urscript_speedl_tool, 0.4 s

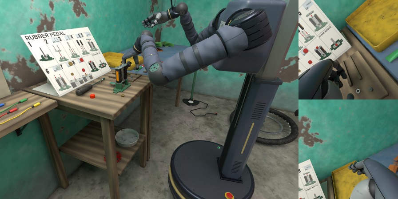R -6 101 1182, -74 57 -36, -48 -7 88, 96, tips 15 -12 123, 21 106 124, 4 106 125, -13 107 122, -28 104 102. L -101 338 985, 0 100 -1, 92 0 -40, 21, tips 16 -21 107, 17 -72 107, 6 -43 74, -10 -40 66, -22 -39 59. Base. Camera 1190, 1 48 88, 100 -3 0

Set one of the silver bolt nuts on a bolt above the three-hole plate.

speedl(in_tool([0.000, 0.000, 0.000, 0.00, 0.00, 0.00]), a=5) # right
rq_move(0) # right
set_thumb([0.000, 0.000, 0.000]) # right
set_index([0.000, 0.000, 0.000]) # right
set_middle([0.000, 0.000, 0.000]) # right
set_ring([0.000, 0.000, 0.000]) # right
set_little([0.000, 0.000, 0.000]) # right
speedl(in_tool([0.002, 0.001, 0.025, 0.00, 0.00, 0.00]), a=5) # left
rq_move(198) # left
set_thumb([0.000, 0.000, 0.000]) # left
set_index([0.000, 0.000, 0.000]) # left
set_middle([0.000, 0.000, 0.000]) # left
set_ring([0.000, 0.000, 0.000]) # left
set_little([0.000, 0.000, 0.000]) # left
set_base([0.000, 0.000, 0.000])
